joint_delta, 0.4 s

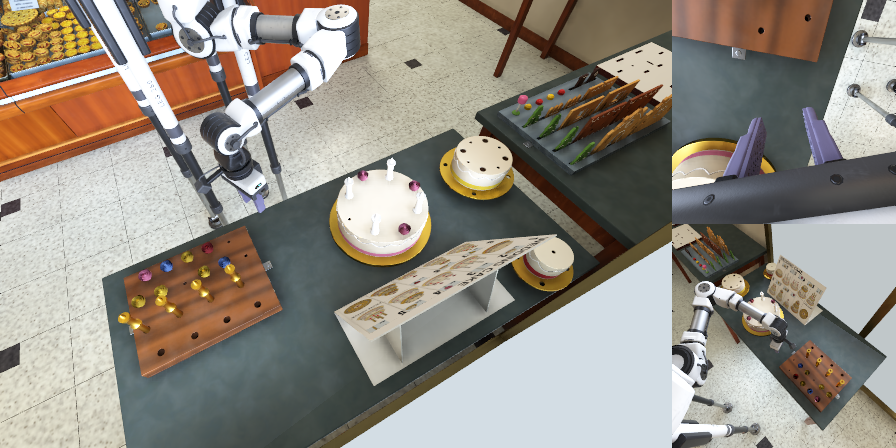R joints -38 95 95 126 90 85 -6, 595 -154 170, 1 3 -100, -99 -14 -1, 40. Torso joints 688. Base. Camera 1110 -323 825, -42 35 -84, 68 73 -3

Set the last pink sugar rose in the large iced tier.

R673476528448527488377500 B500500500
